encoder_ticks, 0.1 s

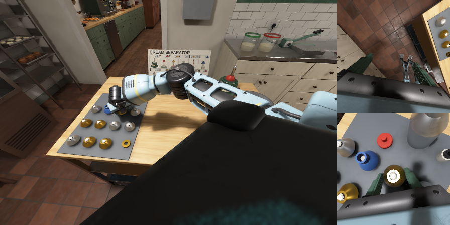R joints 103 15 -110 60 -113 52 64, 696 -136 869, 50 -4 -87, -7 -100 1, 58. L joints 138 63 -101 92 104 -104 30, 473 410 1160, 0 0 -100, 0 -100 0, 110. Torso joints 464. Base. Head -40 48. Camera 137 -51 1381, 51 -43 -74, -64 -77 0
3222,2216,796,2731,762,2640,2775,58,3622,2760,897,3098,3231,861,2391,110,464,0,0,2048,1593,2593

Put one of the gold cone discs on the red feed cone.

3229,2219,798,2739,764,2646,2775,53,3622,2760,897,3098,3231,861,2391,110,464,0,0,2048,1593,2593
